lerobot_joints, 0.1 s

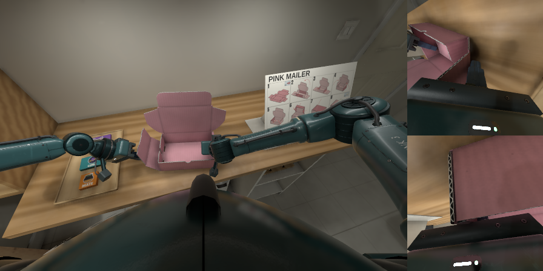R joints 77 22 -115 106 25 -69 105, 480 -40 24, 65 7 -76, -8 100 3, 9. L joints 72 73 -104 113 101 -29 21, 403 222 47, 25 -59 -76, 12 80 -58, 0. Torso joints 469. Base. Head 0 50. Camera 104 0 533, 65 0 -76, 0 -100 0
{"right_j1.pos": 77.1, "right_j2.pos": 21.6, "right_j3.pos": -114.9, "right_j4.pos": 105.8, "right_j5.pos": 24.7, "right_j6.pos": -68.7, "right_j7.pos": 105.4, "right_grip.pos": 8, "left_j1.pos": 71.7, "left_j2.pos": 73.0, "left_j3.pos": -104.3, "left_j4.pos": 112.9, "left_j5.pos": 101.4, "left_j6.pos": -28.8, "left_j7.pos": 20.5, "left_grip.pos": 0, "t1.pos": 469.5, "forward.pos": 0.0, "left.pos": 0.0, "turn_left.pos": 0.0, "pan.pos": 0.0, "tilt.pos": 49.9}

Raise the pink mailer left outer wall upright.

{"right_j1.pos": 75.6, "right_j2.pos": 20.4, "right_j3.pos": -115.9, "right_j4.pos": 103.8, "right_j5.pos": 22.0, "right_j6.pos": -69.1, "right_j7.pos": 106.3, "right_grip.pos": 0, "left_j1.pos": 71.2, "left_j2.pos": 72.3, "left_j3.pos": -103.3, "left_j4.pos": 112.7, "left_j5.pos": 104.6, "left_j6.pos": -28.6, "left_j7.pos": 18.3, "left_grip.pos": 0, "t1.pos": 468.6, "forward.pos": 0.0, "left.pos": 0.0, "turn_left.pos": 0.0, "pan.pos": 0.1, "tilt.pos": 49.8}
